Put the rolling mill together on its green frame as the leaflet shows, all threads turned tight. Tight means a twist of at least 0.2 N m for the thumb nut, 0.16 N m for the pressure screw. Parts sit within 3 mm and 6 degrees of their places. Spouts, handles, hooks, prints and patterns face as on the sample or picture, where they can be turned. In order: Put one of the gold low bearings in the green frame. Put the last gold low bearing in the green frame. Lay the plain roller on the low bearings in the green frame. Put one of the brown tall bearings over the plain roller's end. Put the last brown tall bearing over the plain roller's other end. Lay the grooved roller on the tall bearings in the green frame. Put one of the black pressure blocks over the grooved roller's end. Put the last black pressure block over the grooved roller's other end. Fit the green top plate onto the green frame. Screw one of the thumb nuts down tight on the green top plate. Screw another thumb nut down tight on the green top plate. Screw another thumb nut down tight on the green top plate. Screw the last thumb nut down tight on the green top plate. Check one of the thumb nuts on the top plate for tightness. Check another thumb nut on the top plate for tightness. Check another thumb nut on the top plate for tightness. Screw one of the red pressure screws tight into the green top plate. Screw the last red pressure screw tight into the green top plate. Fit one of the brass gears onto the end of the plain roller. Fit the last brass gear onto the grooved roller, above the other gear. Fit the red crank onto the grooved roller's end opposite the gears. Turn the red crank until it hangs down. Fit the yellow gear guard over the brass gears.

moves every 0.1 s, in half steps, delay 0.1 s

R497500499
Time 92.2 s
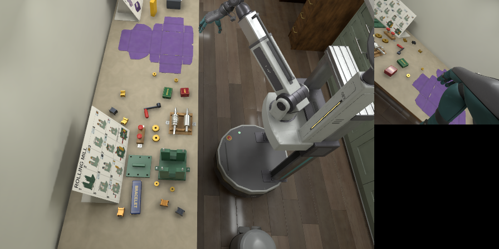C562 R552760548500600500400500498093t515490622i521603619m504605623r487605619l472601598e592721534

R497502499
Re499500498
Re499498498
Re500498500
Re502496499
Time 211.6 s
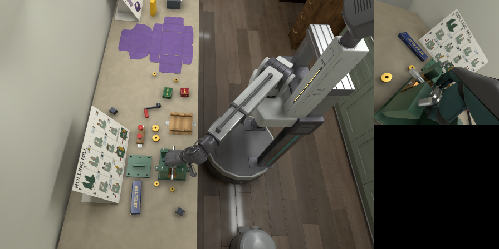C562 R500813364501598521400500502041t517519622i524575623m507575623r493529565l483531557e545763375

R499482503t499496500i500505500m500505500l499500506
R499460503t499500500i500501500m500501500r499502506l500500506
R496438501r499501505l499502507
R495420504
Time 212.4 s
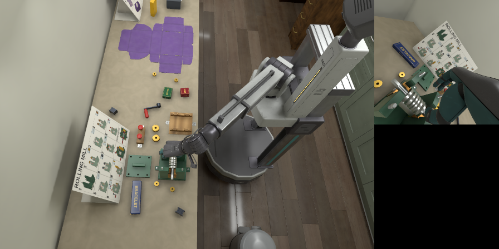C562 R497790368500598520400501496048t515515622i524578623m507578623r491531578l482532570e543745378

R429490578493468498500t500502500
R422504584493466498500t500506499i499496500m500496499r500500498
R421510585493466498500t500499500i500499500m499500500r500500499
R424512582495468497500t500498500m500501500
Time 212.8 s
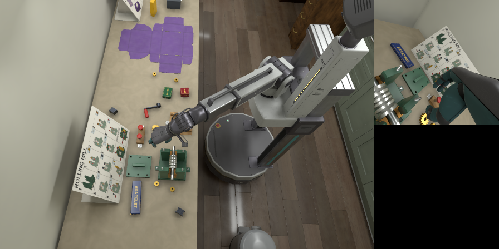C562 R483789384498599515404503473040t515520621i524575623m507575622r491531578l482532570e532741398

R431512577495472497500t500499501i500502500
R446510560495478497500
R463508542497484499500
R482504521
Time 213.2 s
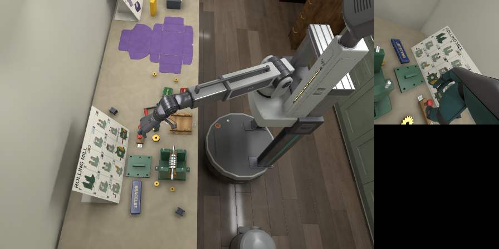C562 R470791398498599511411503455043t515518622i524577623m506576623r491531578l482532570e518743417

R494502508500498500500
R499500503
hold
B501499500
B507495500
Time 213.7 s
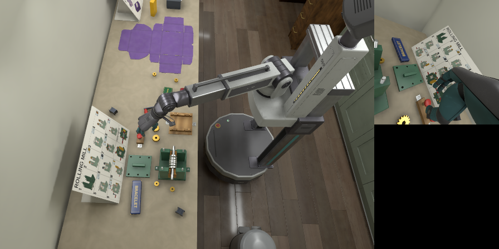C562 R468792399498599512412504453043t515519622i524577623m507576623r491531578l482532570e515744420

B518486500
B530476500
B539469500
B543466500
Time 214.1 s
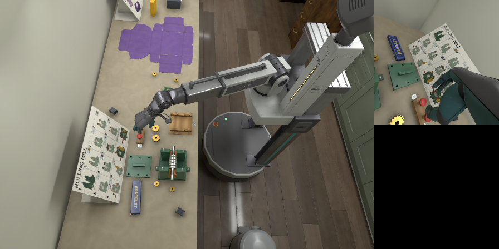C562 R462791404497599512412503453043t515519622i524577623m507576623r491531578l482532570e508744425

B542467501
B535472501
B524481500
B511491500
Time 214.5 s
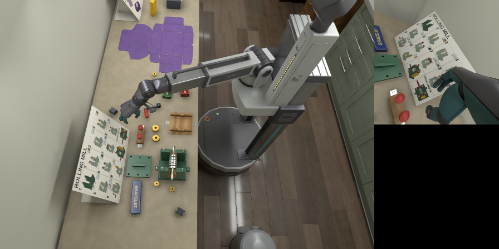C562 R444792418498599511412504453043t515519622i524577623m507576623r491531578l482532570e491744438

hold
hold
hold
hold
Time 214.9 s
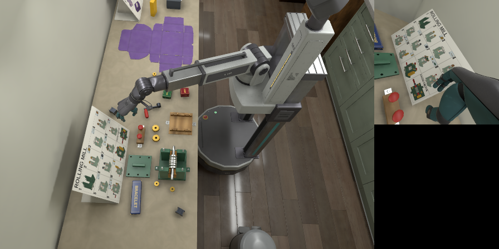C562 R442792419498599512412503453043t515519622i524577623m507576623r491531578l482532570e488744440

R488506514498496501500
R476512525497492499500
R461522542497486499500
R447530557496480499500
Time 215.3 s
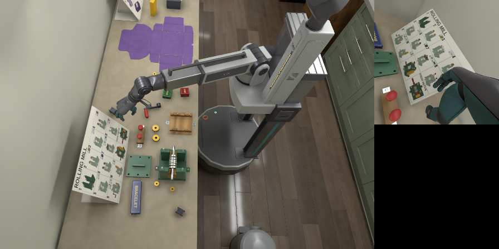C562 R439793422498599511413503450043t515519622i524577623m507576623r491531578l482532570e486745443

R438536567495476497500
R434540568495476497500
R434542568495476497500
R436544567495476497500
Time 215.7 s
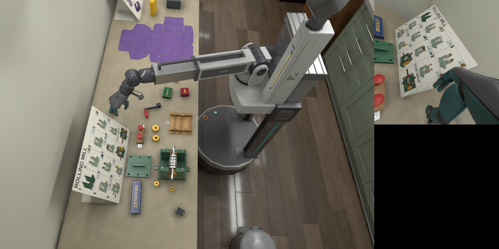C562 R427800434498600507423503437043t515519622i524577623m507576623r491531578l482532570e472751458

R438550567495476497500
R441556564495476497500
R450562554495476497500
R459564543495478497500
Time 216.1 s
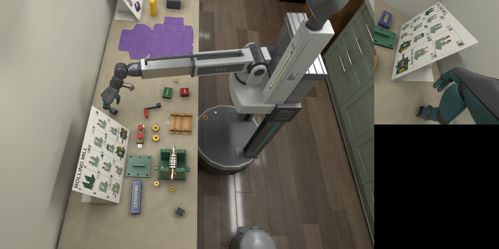C562 R415811448499600503436502424043t515519622i524577623m507576623r491531578l482532570e455760473

R475554527497484499500
R488540514497490499500
R496518506
R499506504500498500500
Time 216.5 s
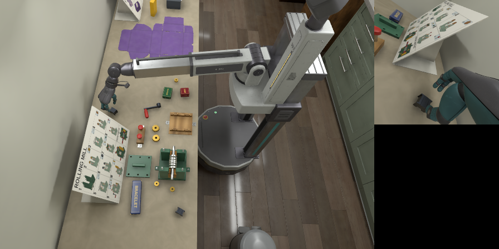C562 R409823454500600500446501416043t515519622i524577623m507576623r491531578l482532570e446771481

hold
hold
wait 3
R500500500
hold
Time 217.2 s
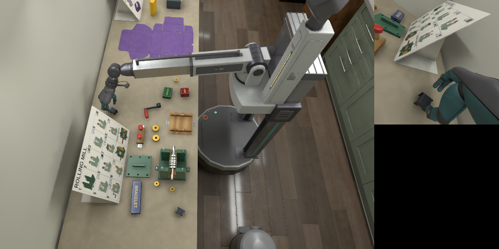C562 R409823454500600501447501416043t515519622i524577623m507576623r491531578l482532570e445771481

hold
hold
R501506502
R500514500
R500526500
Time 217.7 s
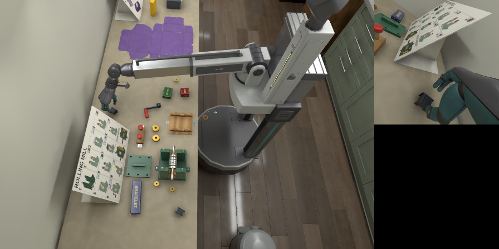C562 R409824454500600501447501416043t515519622i524577623m507576623r491531578l482532570e445772481

R502534499t500502500i500499500m500499500
R502534499t500504500i500495500m500496500
R500530500t500507499i500497500m500497500
R499520503t500501500i501500500m500499500
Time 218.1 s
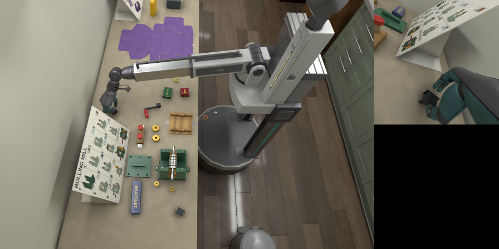C562 R409831454500600501447501415038t515521622i524574623m506574623r491531578l482532570e446778481

R499512503t499500500i500501500
Rt500507498i499495499m500496499r500499498l500500499
Rt501516496i499491499m499492498r501499496l501499497
Rt500499500i500501500m500500501r501500500l500501501
